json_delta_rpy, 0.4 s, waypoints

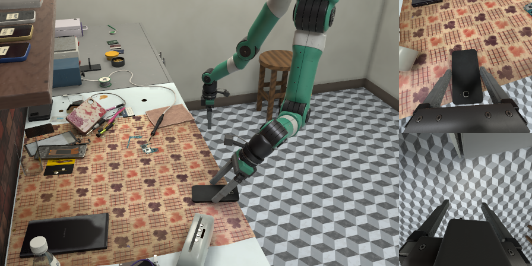R 274 -326 533, 0 0 -100, 0 -100 0, 80. L 292 467 780, 63 2 -78, 3 -100 0, 70. Base. Camera 358 1377 1562, -2 -84 -54, -100 2 0

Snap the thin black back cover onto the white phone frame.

{"right": {"position": {"x": -0.1, "y": -0.6, "z": 0.1}}, "left": {"position": {"x": -0.8, "y": -0.8, "z": 0.1}, "rotation": {"roll": -0.1, "pitch": 0.6, "yaw": 0.0}, "grip": 1.00}, "base": {"forward": 0.1, "left": 0.3, "turn_left": 0.0}}
